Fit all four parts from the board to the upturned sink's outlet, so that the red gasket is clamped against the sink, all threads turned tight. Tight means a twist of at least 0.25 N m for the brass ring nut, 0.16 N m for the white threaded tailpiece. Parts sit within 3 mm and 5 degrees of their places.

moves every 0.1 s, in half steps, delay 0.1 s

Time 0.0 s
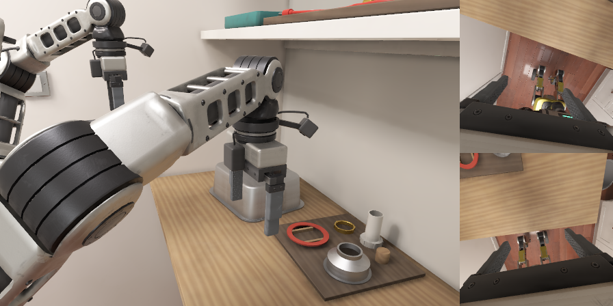C520 R510570367500600500542500409110e470530309 L435544434500600500542500409110e371521445

hold
R499510489500504500500
R497524475500512500500e511508460
R496540453500520500500e513512439
R496554438500526500500
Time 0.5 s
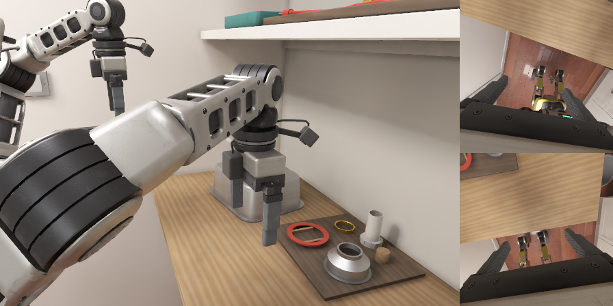C520 R510575361500600500534500406110e472531301 L435544434500600500542500409110e371521445

R495562429500528500500e508520417
R494566428502530501500e513534413
R493568425502532501500e513544413
R493566425499532502500e511554416
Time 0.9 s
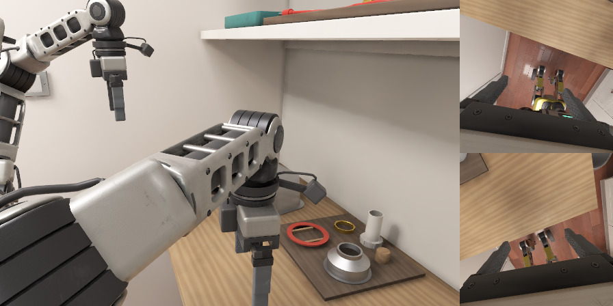C520 R509590345500600500511500401110e474538282 L435544434500600500542500409110e371521445

R493566425499532502500e503554423
R495568427500532500500e499558425
R494564428500530500500e492556430
R494562431500528500500e487554436
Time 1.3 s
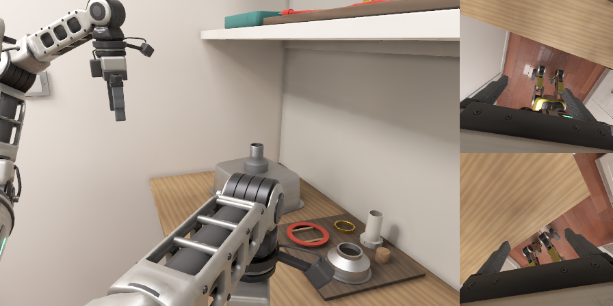C520 R507604329500600500487500401110e474551265 L435544434500600500542500409110e371521445

R495550445500524500500e489552450
R496536461499516502500e492538468
R498520478499510502500e494520482
hold
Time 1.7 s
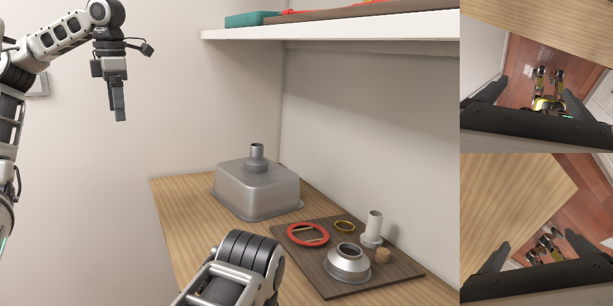C520 R506613319500600500473500404110e471559256 L435544434500600500542500409110e371521445

hold
R500500500
hold
R500498500 L500498500
R500490500e500490500 L500490500e500490500
R500474500e500474500 L500476500e500474500
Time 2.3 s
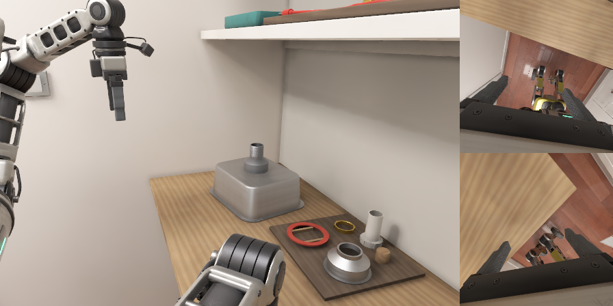C520 R506612319499600500473500404110e471559256 L435543434500600500542500409110e372520445

R500460500e500462500 L500460500e501462498
R500450500e500458500 L500450500e503458497
R500452500e500458500 L500452500e503458497
R500458500e500460500 L500460500e500460500
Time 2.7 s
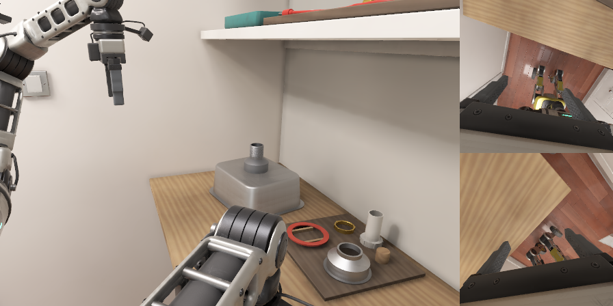C520 R506602319500600500473500404110e471550256 L435533434500600500542500409110e372511444

R500462500e502460501 L500462500e499460502
R500462500e500460500 L500462500e499460502
R500464500e500460500 L500464500e499460502
R500474500e501464498 L500472500e496464505
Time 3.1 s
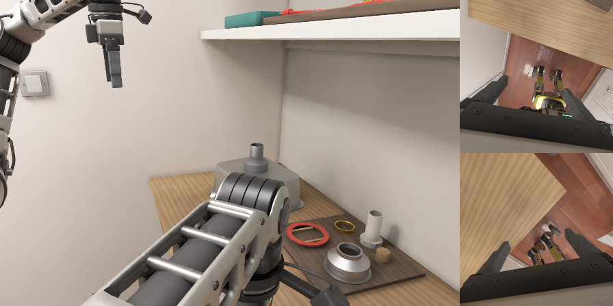C520 R506593319500600500473500404110e471541256 L435524434500600500542500409110e372502444

Le496480505
hold
hold
R502496501
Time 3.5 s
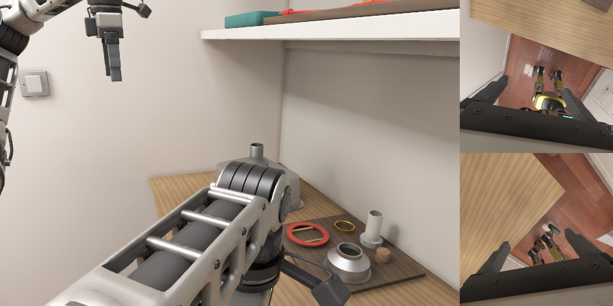C520 R506592319499600500473500404110e471538256 L435523434500600500542500409110e371500445

hold
hold
B503500505
B507500515
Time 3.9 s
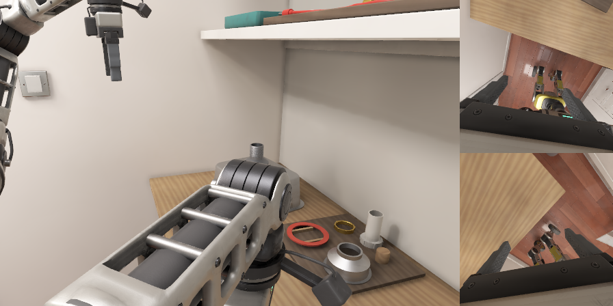C520 R507592319500600500473500404110e471538256 L435523434500600500542500409110e371500445

B512500526
L500500503 B517501536
R500500503 B522501545
B526501553
